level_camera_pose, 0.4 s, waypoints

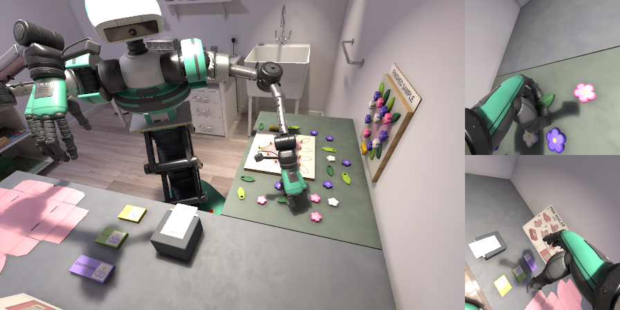R -380 277 408, 0 100 0, 19 0 -98, 96, tips 15 -12 123, 21 106 124, 4 106 125, -13 107 122, -28 104 102. L 156 661 499, -2 100 8, -24 -9 97, 11, tips 17 -28 107, 18 -64 108, 6 -44 64, -10 -41 57, -22 -40 52. Base. Camera 667, -4 65 76, 100 7 0
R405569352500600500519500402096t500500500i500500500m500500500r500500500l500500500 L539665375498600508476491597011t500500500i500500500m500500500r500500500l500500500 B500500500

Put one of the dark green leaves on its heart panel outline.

L538654392500600509502491600000t501495498i501507498m500499499r499498498l500498499
